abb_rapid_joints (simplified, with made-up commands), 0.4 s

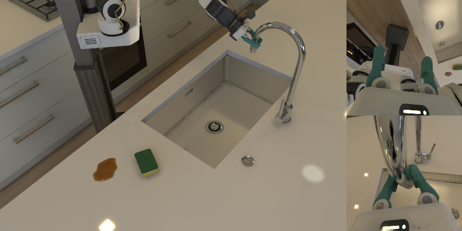R joints -22 62 -75 91 -67 -37 113, 616 -450 1213, 74 -37 -57, -45 -89 0, 16. L joints 11 42 76 63 139 -102 -130, 465 -39 1356, 0 0 -100, 0 -100 0, 72. Torso joints 818. Camera 277 -1438 1913, 1 68 -73, 100 -7 -5
T_ROB_R: MoveAbsJ [-22.0,61.8,-74.5,91.4,-67.2,-37.5,113.2], v10, fine, tool0;
T_ROB_R: g_MoveTo 16.2;
T_ROB_L: MoveAbsJ [11.3,41.9,76.2,62.6,138.5,-101.6,-129.7], v10, fine, tool0;
T_ROB_L: g_MoveTo 72.0;
Set_torso [817.8];

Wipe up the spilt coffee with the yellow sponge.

T_ROB_R: MoveAbsJ [-21.9,61.6,-74.5,91.6,-67.3,-38.2,112.9], v20, fine, tool0;
T_ROB_R: g_MoveTo 49.5;
T_ROB_L: MoveAbsJ [10.6,42.2,75.9,61.9,138.3,-101.8,-129.7], v20, fine, tool0;
